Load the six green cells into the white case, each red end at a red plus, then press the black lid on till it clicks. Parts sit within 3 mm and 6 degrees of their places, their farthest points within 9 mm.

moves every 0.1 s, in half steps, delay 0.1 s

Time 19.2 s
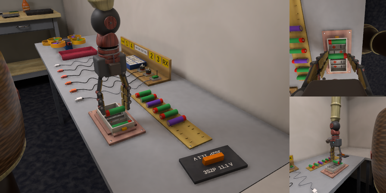C528 R470595417500600500413500451069e450424406

hold
hold
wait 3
R499500498
R501506497
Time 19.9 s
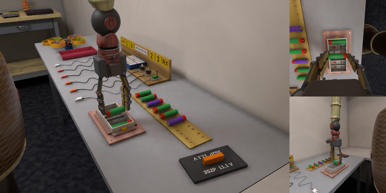C528 R470595417500600500413500451069e450424406

R499510498
R499514498
R497516499502500499500
R499514498502502499514
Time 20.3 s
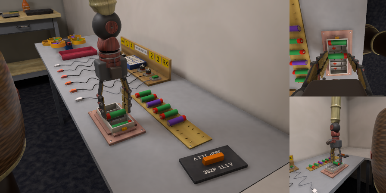C528 R471598417500600500413500451069e451426407

R499508498
R497506499
hold
hold
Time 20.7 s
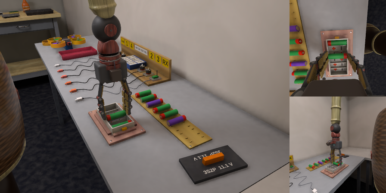C528 R470600417500600500413500452073e452428407

hold
R499492498
R499472498
R497456499
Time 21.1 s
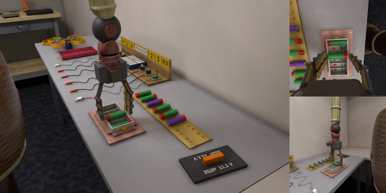C528 R471599417500600500413500451083e452428407

R497464499
hold
hold
R500498500500500500460
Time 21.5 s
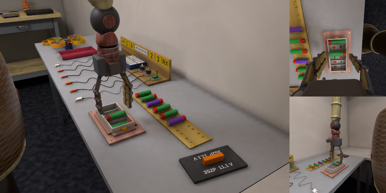C528 R470594417500600500413501451083e450423406

R500498500500500500460
R499496498500500500460
hold
hold
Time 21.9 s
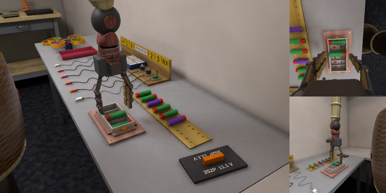C528 R471594417500600500413500451082e450423406

R497498499500500500460
hold
hold
hold
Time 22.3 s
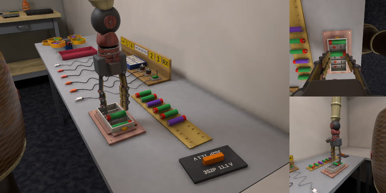C528 R471594417500600500413500451051e450423406

hold
R499498498
R499508498
R497520499
